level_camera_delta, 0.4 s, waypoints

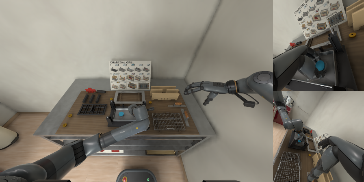R 334 390 336, -26 95 15, -82 -30 48, 96, tips 17 -13 122, 29 106 123, 6 107 125, -18 107 121. L -11 630 376, 2 100 2, 49 1 -87, 33, tips 16 -21 123, 26 -71 125, 6 -70 124, -14 -43 56. Base. Head 0 45. Camera 692, 0 71 71, 100 0 0

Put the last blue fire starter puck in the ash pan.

R500500500499501500500t500500500 L500501500500500500507t500504500i500496500m500496500r500501500 B500500500 E500501
